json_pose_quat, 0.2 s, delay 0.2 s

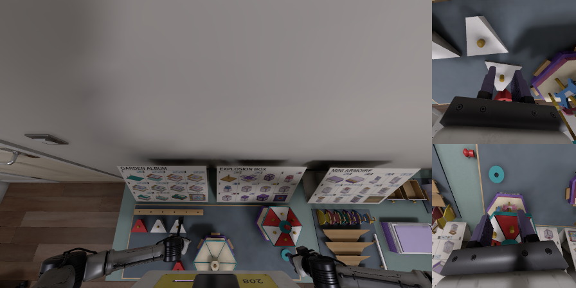R 22 -337 214, 0 0 -100, -25 97 0, 48. L 56 175 77, 0 0 -100, -29 -96 0, 31. Base. Head 0 69. Camera 216 0 995, 36 0 -93, 0 -100 0
{"right": {"position": [0.022, -0.337, 0.214], "rotation": [0.000, 0.128, -0.992, -0.001], "gripper": 0.048}, "left": {"position": [0.056, 0.175, 0.077], "rotation": [0.001, -0.990, 0.144, -0.001], "gripper": 0.031}, "base": [0.000, 0.000, 0.000], "head": [0.001, 1.198]}

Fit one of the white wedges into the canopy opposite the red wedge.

{"left": {"position": [0.043, 0.177, 0.072], "rotation": [0.001, -0.990, 0.140, -0.002]}}
